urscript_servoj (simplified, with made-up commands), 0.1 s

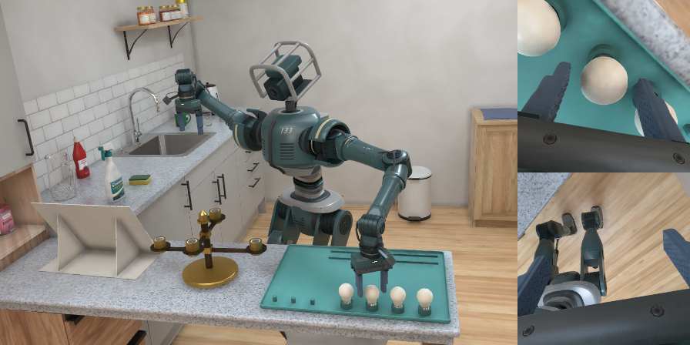R joints 154 55 -115 108 -48 107 -129, 330 -261 437, 0 0 -100, 0 -100 0, 110. L joints 79 82 -97 69 -84 73 44, 386 620 67, 0 -1 -100, 85 -53 1, 63. Torso joints 427. Base. Camera 1530 1430 920, -64 -70 -32, -72 69 -9
right: servoj([2.6864, 0.9637, -2.0122, 1.8892, -0.8414, 1.8697, -2.2442])
right: rq_move(0)
left: servoj([1.3833, 1.4308, -1.6963, 1.1978, -1.4664, 1.2706, 0.7661])
left: rq_move(108)
set_torso([0.427])
set_base([0.000, 0.000, 0.0000])

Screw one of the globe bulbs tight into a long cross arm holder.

left: servoj([1.3560, 1.4188, -1.7055, 1.1836, -1.4539, 1.2351, 0.7602])
set_base([0.000, 0.000, -0.0002])
